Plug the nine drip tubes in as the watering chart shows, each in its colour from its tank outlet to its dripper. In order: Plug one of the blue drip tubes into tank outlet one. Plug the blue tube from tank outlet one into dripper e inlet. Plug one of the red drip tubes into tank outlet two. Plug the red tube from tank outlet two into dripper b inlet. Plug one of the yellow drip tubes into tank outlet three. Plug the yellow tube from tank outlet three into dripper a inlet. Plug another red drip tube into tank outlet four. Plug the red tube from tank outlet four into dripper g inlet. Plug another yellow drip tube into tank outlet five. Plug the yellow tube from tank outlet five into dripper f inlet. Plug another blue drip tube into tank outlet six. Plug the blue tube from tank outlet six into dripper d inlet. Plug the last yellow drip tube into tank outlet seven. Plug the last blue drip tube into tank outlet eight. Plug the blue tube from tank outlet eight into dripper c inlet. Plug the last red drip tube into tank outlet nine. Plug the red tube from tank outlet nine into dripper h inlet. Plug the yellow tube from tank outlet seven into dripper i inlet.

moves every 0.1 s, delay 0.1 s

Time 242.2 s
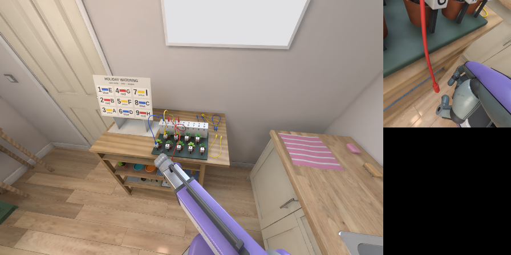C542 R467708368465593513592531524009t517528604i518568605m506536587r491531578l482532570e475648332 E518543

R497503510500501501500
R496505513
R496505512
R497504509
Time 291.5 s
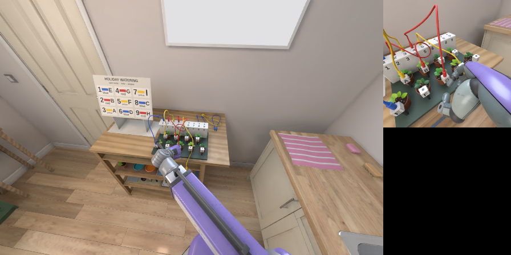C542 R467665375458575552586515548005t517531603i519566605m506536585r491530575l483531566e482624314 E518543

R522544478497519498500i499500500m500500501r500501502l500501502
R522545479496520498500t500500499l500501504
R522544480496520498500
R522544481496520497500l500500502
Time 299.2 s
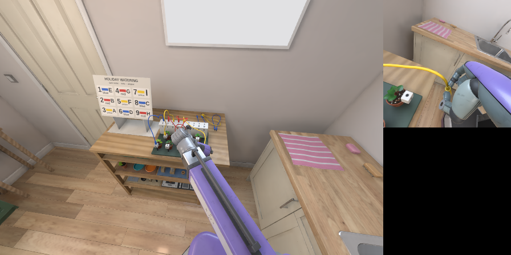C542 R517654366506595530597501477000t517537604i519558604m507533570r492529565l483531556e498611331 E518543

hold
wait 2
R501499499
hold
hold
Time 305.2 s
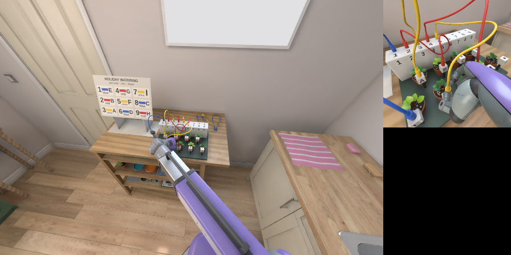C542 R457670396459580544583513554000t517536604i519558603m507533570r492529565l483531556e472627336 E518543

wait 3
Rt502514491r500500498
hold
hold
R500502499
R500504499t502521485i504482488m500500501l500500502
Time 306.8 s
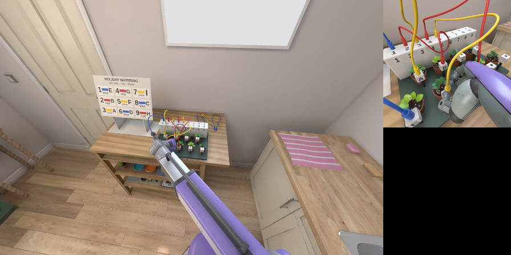C542 R457673396459580544583513554000t519537604i520557602m507533570r492529564l483531557e471630337 E518543

R500503500t500508496i501493497r500500499l500500501
R500498500t500499500i500501500r500500501l500500501
R500496500r499500500l501500500
R500496500t500499500r500500499l501500500
R501492499t500499499i500500501r500500499
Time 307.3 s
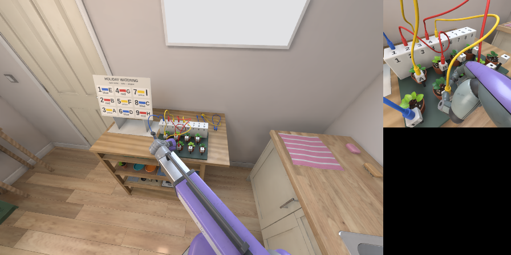C542 R457672396459580544583513554000t519535605i520560603m507533570r492528565l483531557e471629336 E518543

R501488499t500497499i500502500
R501485499t500496501i500502500
R501484499t500497500
R501489500i499501501m500501507r500500503l500499504
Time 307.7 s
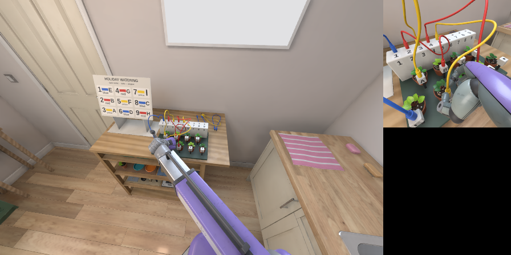C542 R457669396459580544583513554000t519532604i519562603m507533570r492528565l483531556e472626336 E518543

Rt499501499i499501501m500501511l499500508
Rm500502511r499502509l499500506
R501499499m499503509r499501506l499502509
Rm499503506r499501505
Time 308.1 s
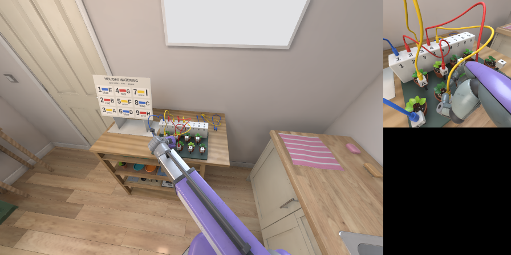C542 R457666396459580544583514554001t518532604i519563604m507534581r492529572l482530563e472624336 E518543

R502499496t500497500i499503501m500501503r500501503l500501502
R505499492m500501502r500501503l500501502
R509498486t500498500m500500502l500501502
R513495481r500501502l500501503
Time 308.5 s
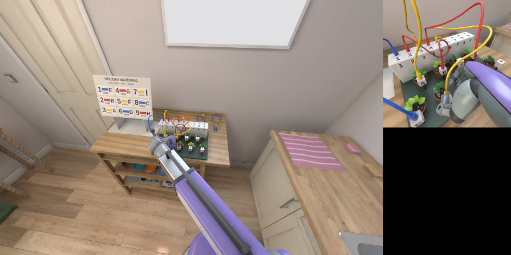C542 R458666394459580544583513554006t518529604i518565605m506536586r492530576l482532568e473624333 E518543

R517484478m500500501
R519466479
R520452481l501500501
R520445484
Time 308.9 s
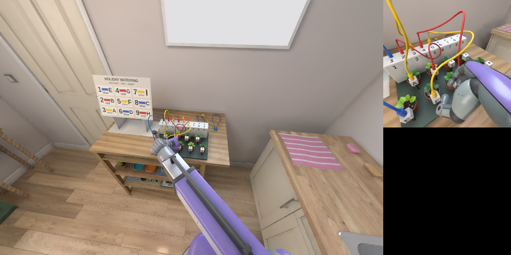C542 R464657386459580544583514554006t518529604i518566605m506536587r492531578l481533570e480614325 E518543

R520446487501497498500
R521451490502493495500
R521462494503488491500
R520477498504485489500
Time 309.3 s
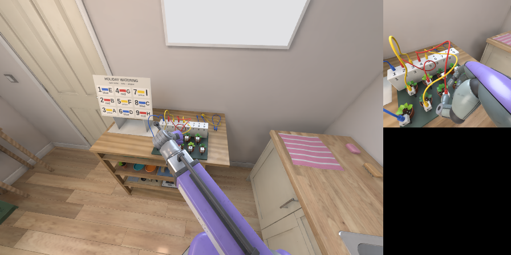C542 R471639381459580543581511557006t518529604i518566605m506536587r492531578l482532570e486602321 E518543

R517489501504484488500
R516494502505484487500
R514494505505484487500
R512493509505484488500
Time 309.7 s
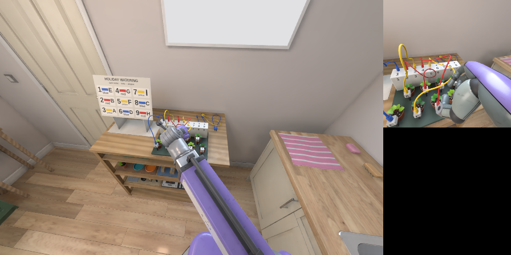C542 R478633381464585539568495573006t518529604i518566605m506536587r492531578l482532570e494599319 E518543

R510492511504483488500
R510492512504483488500
R511492512504484488500
R512492512505484488500
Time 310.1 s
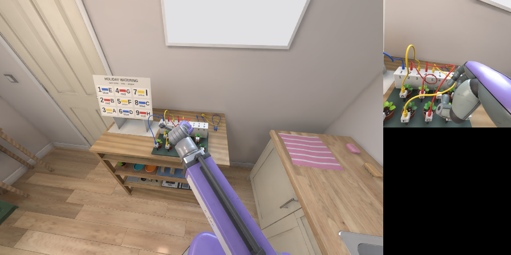C542 R483630386471589536544479587006t518529604i518566605m506536587r492531578l482532570e502599321 E518543

R512491511505484488500
R513492509504484488500
R514492508504484487500
R515493508504483487500
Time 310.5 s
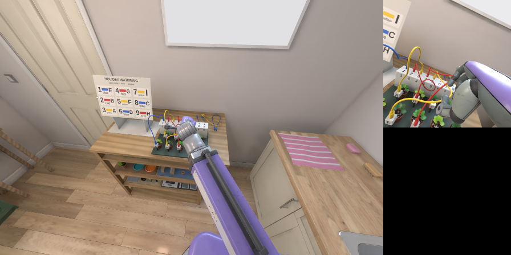C542 R487628390477591535523470592006t518529604i518566605m506536587r492531578l482532570e507598324 E518543

R515493507505483488500
R516493506505483488500
R517493505504484488500
R517494504504484488500
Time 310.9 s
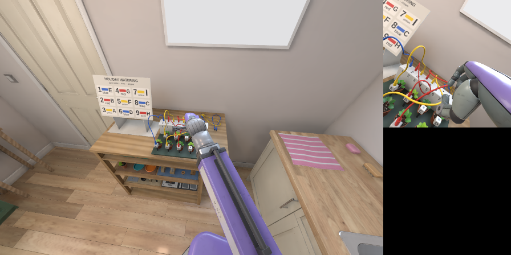C542 R493625393485592537495462593006t518529604i518566605m506536587r492531578l482532570e514596326 E518543

R518495503504483488500
R519497502504483487500
R520499501504484487500
R521502501504484488500
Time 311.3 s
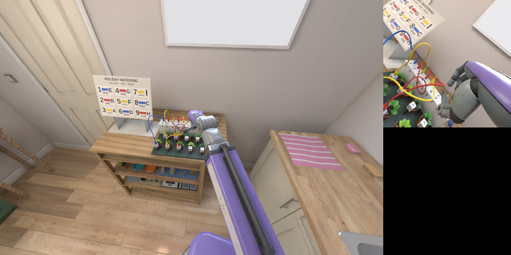C542 R501623395493592539465461585006t518529604i518566605m506536587r492531578l482532570e525595329 E518543

R522505501504483488500
R523508500504483488500
R523510499505483487500
R522510498505484487500
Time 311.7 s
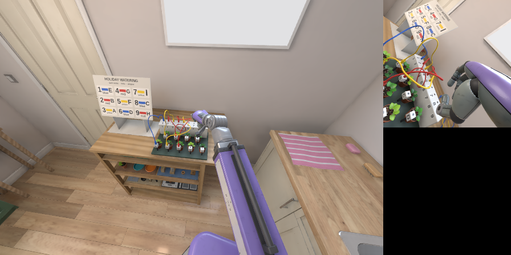C542 R508625395498590543443464574006t518529604i518566605m506536587r492531578l482532570e532596331 E518543

R522510500504483487500
R521510504504483487500
R521509508504484488500
R520507511504484488500
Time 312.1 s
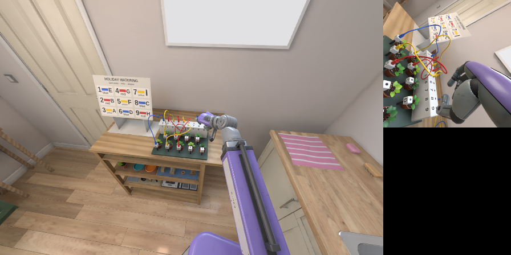C542 R518630396504587549420473554006t518529604i518566605m506536587r492531578l482532570e543598335 E518543

R520507513504483487500
R520507514504484487500
R520507514504484487500
R520506514504484488500
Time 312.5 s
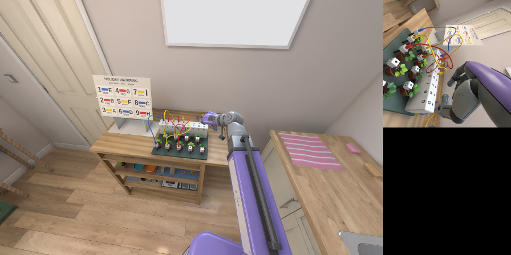C542 R525633402507583555407486533006t518529604i518566605m506536587r492531578l482532570e550599344 E518543

R519506513503485489500
R515504510503488491500
R510503506502492494500
R505501502501496497500
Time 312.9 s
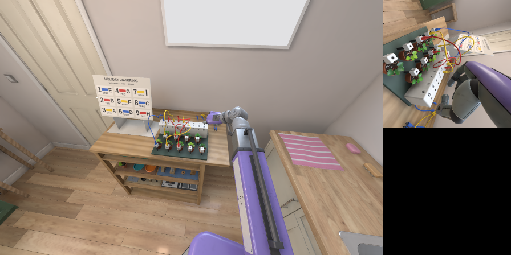C542 R531635407507580560401497516006t518529604i518566605m506536587r492531578l482532570e554599351 E518543

hold
hold
hold
Rt500497504i499505505
Rt501487512i498516513
